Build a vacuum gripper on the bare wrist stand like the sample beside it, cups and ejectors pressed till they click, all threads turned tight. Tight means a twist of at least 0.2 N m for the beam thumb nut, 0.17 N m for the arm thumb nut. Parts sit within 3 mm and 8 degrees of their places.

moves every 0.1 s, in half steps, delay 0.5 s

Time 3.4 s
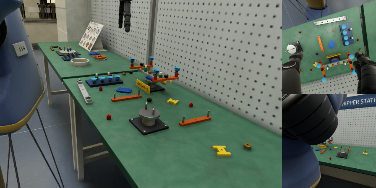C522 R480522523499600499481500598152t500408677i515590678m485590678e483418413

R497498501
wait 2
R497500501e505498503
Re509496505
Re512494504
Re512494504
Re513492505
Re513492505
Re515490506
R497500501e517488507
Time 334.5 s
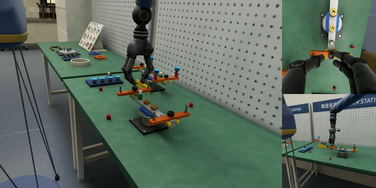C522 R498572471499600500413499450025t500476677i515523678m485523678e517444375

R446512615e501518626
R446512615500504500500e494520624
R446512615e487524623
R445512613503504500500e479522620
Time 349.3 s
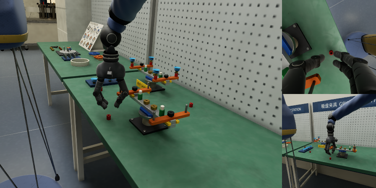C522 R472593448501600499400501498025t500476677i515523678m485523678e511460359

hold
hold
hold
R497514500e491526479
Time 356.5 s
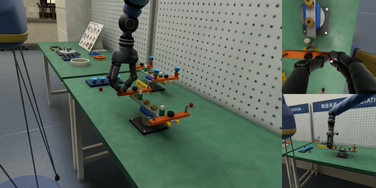C522 R483580461493600499414493449004t500487676i515512678m485516679e514454366

R594470538500500494500e503480511
R616486541499500493500m500489497e508482520
R626494543m500484497e511490529
R619496544m500493499e513494534
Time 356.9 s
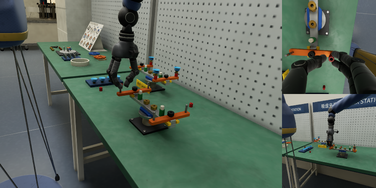C522 R484573461495600499414496449018t500480676i515519678m485522678e514450365

R615506545m500497500e516502543
R611518544t500499500e517510547
R609536542e519520554
R605550541e518528557
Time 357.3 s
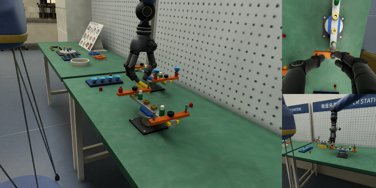C522 R506568469499600500414499449027t500476676i515523678m485528678e515446368

R605556541e518536563
R604556539e517538567
R597552535
R587546533
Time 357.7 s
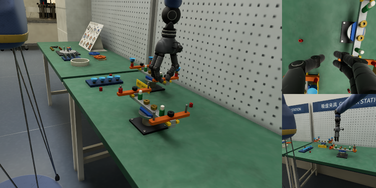C522 R531572479499600499414499449025t500476676i515523678m485523678e518446378

R569534526e510526557
R549528520e507520548
R525522512
R506520503
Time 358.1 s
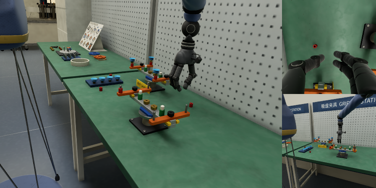C522 R555584487498600499414498449025t500475676i515523678m485523678e522452393

R499512501
R499506501
hold
R496500501
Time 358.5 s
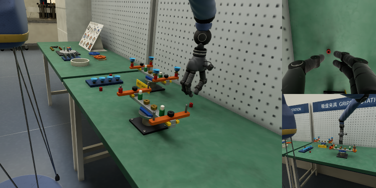C522 R569592492499600499414499449025t500475676i515523678m485523678e524457405

R496500501
hold
hold
R497496500
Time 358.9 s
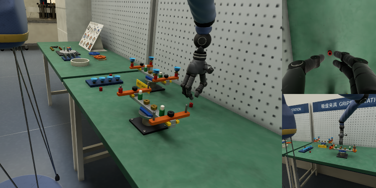C522 R569595493500600500414499449025t500475676i515523678m485523678e524459407

R497498500
R497514500
R499530499
R499536499
R500532500
R499524501
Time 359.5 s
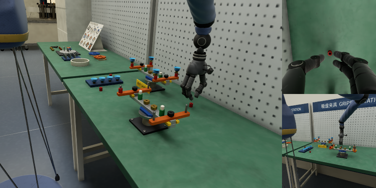C522 R569596493500600500414500449025t500475676i515523678m485523678e524459407

R497516500
R496506498
R497500500
R497498500
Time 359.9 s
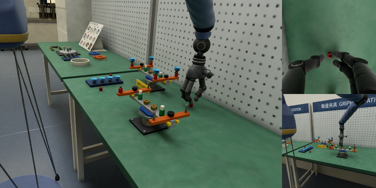C522 R569602492500600500414499449025t500475676i515523678m485523678e524463408

hold
hold
hold
Rt500504500i500495500m500496500
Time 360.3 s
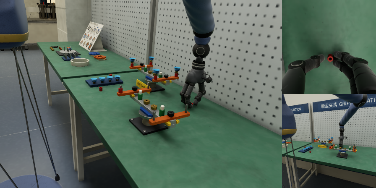C522 R570606492500600500414500449025t500475676i515523678m485523678e524466409

hold
Rt500504500i500495500m500496500
Rt500504500i500495500m500496500
Rt500504500i500495500m500496500
Rt500504500i500495500m500496500
Rt500504500i500495500m500496500
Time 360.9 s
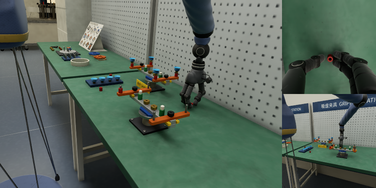C522 R570606492500600500414500449021t500477676i515521678m485521678e524466409

Rt500504500i500495500m500496500
Rt500499500i500500499m500495500
Ri500501499m500495500
Rt500501500i500498500m500499500
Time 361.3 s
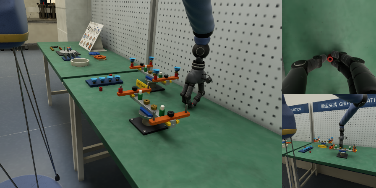C522 R570606492500600500414500449011t500482676i515515678m485517678e524466409

Rt500506498i500495499m500498498
Rt500508498i500494499m500497498
Rt500506498i500495498
hold
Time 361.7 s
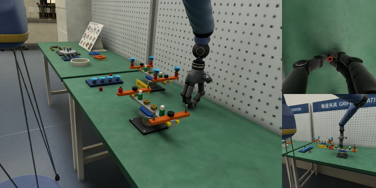C522 R570606492500600500414500449007t500483677i515513678m485513678e524466409

Ri500494498
hold
hold
R493474501
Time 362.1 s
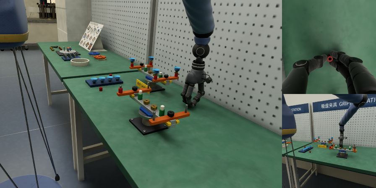C522 R570606492500600500414500449005t500485676i515512678m485512678e524466409

R486450500
R462440492
R431442483e494464453
R411438477
R400434476t500506498
R396434478t500507497i500493497m500496498
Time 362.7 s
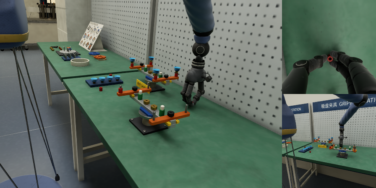C522 R569603492500600500414500449005t500485676i515512678m485512678e524465408

R397434476i500492497
R396436475e487470449
R397436476m500496499e487470457
R402442478e488474462
